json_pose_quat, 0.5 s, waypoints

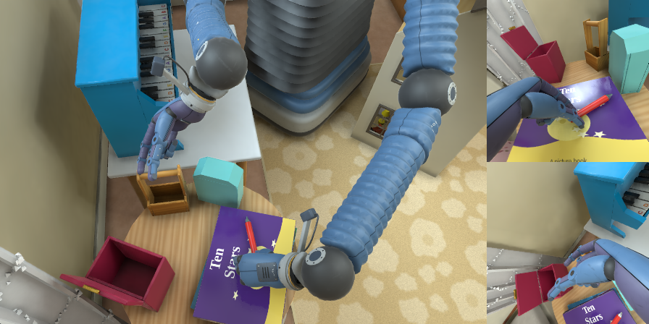R 917 220 696, 87 28 -40, -7 -73 -68, 37, tips 15 4 143, 15 78 143, 6 34 80, -8 32 70. L 859 436 484, -26 -31 -92, -76 65 -1, 8, tips 17 -21 145, 15 -54 143, 7 -36 79, -9 -32 71. Camera 1060 572 1301, -39 -33 -86, -66 76 1
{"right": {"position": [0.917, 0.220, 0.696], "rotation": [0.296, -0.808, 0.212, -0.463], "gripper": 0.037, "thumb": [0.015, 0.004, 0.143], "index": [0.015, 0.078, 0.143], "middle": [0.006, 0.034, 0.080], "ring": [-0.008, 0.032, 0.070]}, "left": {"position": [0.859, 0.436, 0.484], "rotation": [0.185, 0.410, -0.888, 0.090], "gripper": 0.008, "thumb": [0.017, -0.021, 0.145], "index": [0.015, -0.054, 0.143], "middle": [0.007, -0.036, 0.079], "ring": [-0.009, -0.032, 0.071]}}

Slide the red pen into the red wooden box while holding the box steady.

{"right": {"position": [0.982, 0.251, 0.656], "rotation": [0.234, -0.881, 0.084, -0.402], "thumb": [0.014, 0.004, 0.143], "middle": [0.006, 0.034, 0.079]}, "left": {"position": [0.857, 0.436, 0.480], "rotation": [0.189, 0.407, -0.890, 0.085], "gripper": 0.000, "thumb": [0.015, -0.026, 0.145], "index": [0.016, -0.046, 0.140], "middle": [0.007, -0.035, 0.080], "ring": [-0.009, -0.032, 0.070]}}
